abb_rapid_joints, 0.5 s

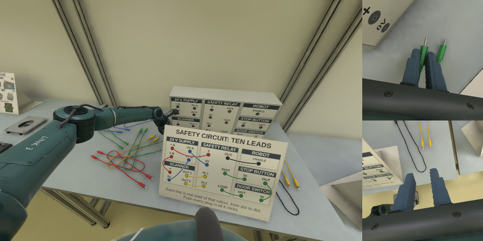R joints 78 105 -52 128 98 -86 26, 338 -418 365, 43 0 -90, 1 -100 0, 24. L joints 79 24 -108 54 115 -42 -43, 630 130 55, 24 -41 -88, -88 -48 -2, 11. Torso joints 499. Base. Head 9 39. Camera 114 14 589, 77 13 -62, 16 -99 0
T_ROB_R: MoveAbsJ [78.3,104.6,-51.8,128.0,98.4,-86.3,25.7], vmax, fine, tool0;
T_ROB_R: g_MoveTo 23.8;
T_ROB_L: MoveAbsJ [78.5,23.9,-108.0,53.8,115.0,-42.3,-43.3], vmax, fine, tool0;
T_ROB_L: g_MoveTo 10.6;
Set_torso [499.5];
Set_base [0.0,0.0,0.0];
Set_head [9.3,38.6];

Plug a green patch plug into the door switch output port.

T_ROB_R: MoveAbsJ [78.6,104.4,-52.0,128.0,98.3,-86.4,25.8], vmax, fine, tool0;
T_ROB_L: MoveAbsJ [99.9,42.5,-120.6,82.6,103.9,-43.7,-7.3], vmax, fine, tool0;
T_ROB_L: g_MoveTo 0.0;
